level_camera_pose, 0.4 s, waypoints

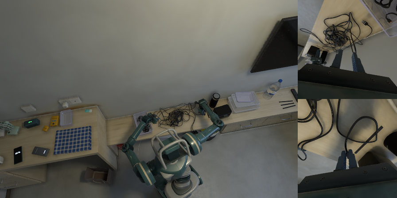R 443 1922 917, 18 98 -12, 55 0 84, 9. L -40 1791 827, 47 77 44, -69 0 72, 30. Base. Camera 1998, -6 86 50, 100 7 0
R611980479518598488555500584009 L490948457547577544431500572030 B500500500

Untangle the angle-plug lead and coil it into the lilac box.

R607969480518598488555500583000
